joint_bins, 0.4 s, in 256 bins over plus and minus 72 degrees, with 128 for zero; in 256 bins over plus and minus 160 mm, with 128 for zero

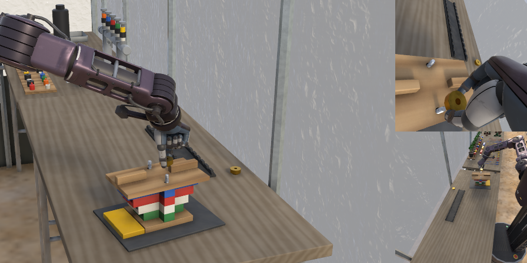R joints 49 107 -76 88 144 -52 -81, 310 -508 164, 0 0 -100, 78 63 0, 14, tips 13 20 104, 12 55 105, 6 38 52, -9 35 47, -18 35 43. Torso joints 707. Base. Camera -357 -1494 676, 57 75 -35, 80 -60 2

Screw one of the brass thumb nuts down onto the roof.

128 128 127 127 128 128 127 0 128 128 128 128 128 128 128 128 128 128 128 128 128 128 128 128 128 128 128
